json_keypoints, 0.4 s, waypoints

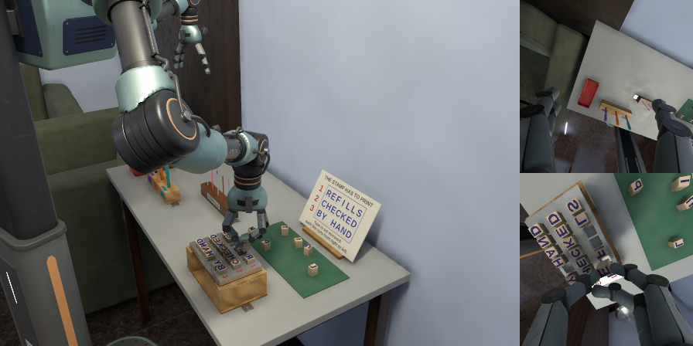R 214 -377 137, -3 2 -100, 71 -71 -4, 2, tips 0 -18 146, 12 13 145, -12 -12 128. L 656 237 375, 0 0 -100, 0 -100 0, 126, tips 0 75 145, 12 -74 147, -12 -74 147. Base. Camera -433 -934 733, 70 56 -44, 62 -78 -1
{"right": {"points": [217.1, -380.1, 256.5, 206.3, -369.5, 137.0, 221.6, -384.8, 136.2], "thumb": [0.0, -18.3, 146.4], "index": [11.5, 12.8, 145.2], "middle": [-11.5, -11.8, 128.1]}, "left": {"points": [656.2, 237.2, 495.1, 655.9, 164.4, 374.9, 655.9, 310.5, 375.2], "thumb": [0.0, 75.1, 145.4], "index": [11.5, -74.1, 146.5], "middle": [-11.5, -74.1, 146.5]}, "base": [0.0, 0.0, 0.000]}

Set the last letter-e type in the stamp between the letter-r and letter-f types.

{"right": {"points": [217.9, -380.1, 250.7, 206.9, -370.1, 131.2, 221.0, -384.2, 130.4], "thumb": [0.0, -13.2, 145.0], "index": [11.5, 6.5, 143.2], "middle": [-11.5, -12.1, 127.9]}, "left": {"points": [656.6, 236.9, 494.9, 656.5, 164.0, 374.8, 656.4, 310.1, 375.0]}, "base": [-0.1, 0.2, 0.000]}
